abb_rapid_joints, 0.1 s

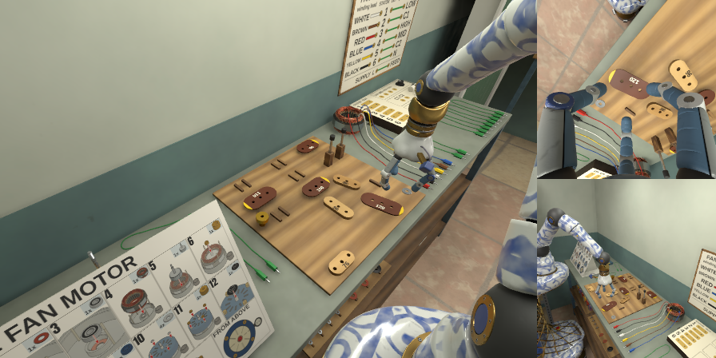R joints 79 41 18 98 -16 44 -55, 266 -441 119, 1 1 -100, 100 4 1, 65, tips 0 -40 147, 35 20 146, -35 20 147. Torso joints 585. Base. Camera 201 234 632, 44 -62 -65, -81 -58 0
MoveAbsJ [78.7,40.6,18.3,98.0,-16.2,44.4,-55.1], vmax, fine, tool0;
g_MoveTo 64.7;
Set_thumb [0.0,-40.2,146.7];
Set_index [34.7,20.2,146.4];
Set_middle [-35.2,20.5,146.8];
Set_torso [584.7];
Set_base [0.0,0.0,0.0];

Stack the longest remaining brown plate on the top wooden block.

MoveAbsJ [78.6,45.4,16.4,97.1,-17.7,40.0,-55.4], vmax, fine, tool0;
g_MoveTo 64.8;
Set_thumb [0.0,-40.0,146.7];
Set_index [34.9,20.2,146.3];
Set_middle [-34.9,20.3,146.7];
